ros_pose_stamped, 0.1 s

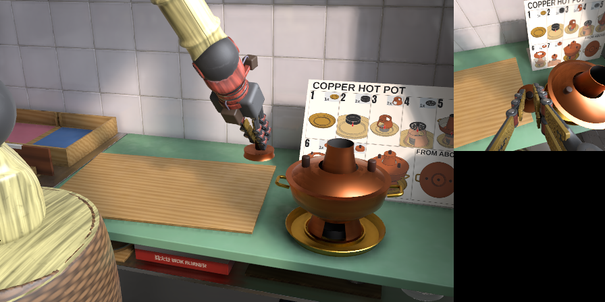R 510 -307 1002, 63 -12 -77, -19 -98 0, 17. Camera -525 -562 1419, 88 28 -39, 29 -96 -3
pose: {position: {x: 0.5097, y: -0.3072, z: 1.0025}, orientation: {x: 0.936, y: -0.092, z: 0.338, w: 0.031}}
gripper: {position: 0.0166}

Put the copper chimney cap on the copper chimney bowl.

pose: {position: {x: 0.5109, y: -0.3565, z: 1.0352}, orientation: {x: 0.932, y: -0.124, z: 0.338, w: 0.044}}
gripper: {position: 0.0089}
